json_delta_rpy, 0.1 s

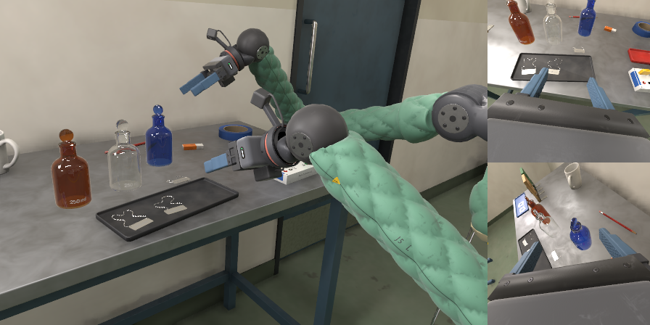R 639 -696 195, 83 -16 -53, -28 -95 -16, 110. L 754 -367 119, 9 -87 -49, -99 -3 -14, 75. Camera 1156 163 376, -59 -72 -35, -78 62 5

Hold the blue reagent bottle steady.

{"right": {"position": {"x": 2.7, "y": -1.5, "z": -9.7}, "rotation": {"roll": -1.2, "pitch": 2.3, "yaw": 0.2}}, "left": {"position": {"x": -3.6, "y": -23.4, "z": -4.9}, "rotation": {"roll": 2.0, "pitch": 1.2, "yaw": 0.5}, "grip": 0.65}}
